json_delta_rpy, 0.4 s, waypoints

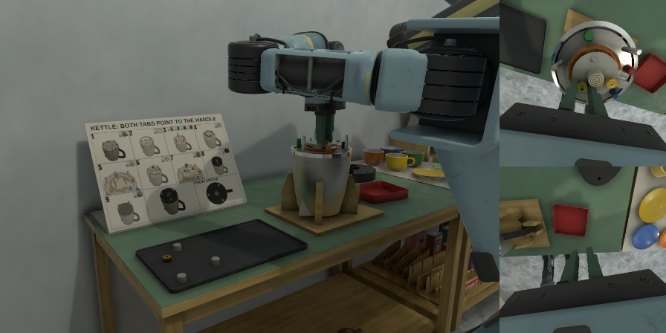R 393 -329 297, -1 0 -100, 1 -100 0, 16. L 428 19 226, -1 -1 -100, -6 -100 1, 21. Base. Camera -159 874 395, 69 -68 -23, -70 -71 0

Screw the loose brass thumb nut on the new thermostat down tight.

{"right": {"position": {"x": 0.0, "y": -0.1, "z": -0.2}}, "left": {"position": {"x": 0.1, "y": 0.0, "z": -0.6}, "rotation": {"roll": -0.5, "pitch": 0.1, "yaw": -44.6}, "grip": 0.11}, "base": {"forward": -0.8, "left": 0.5, "turn_left": 0.0}}
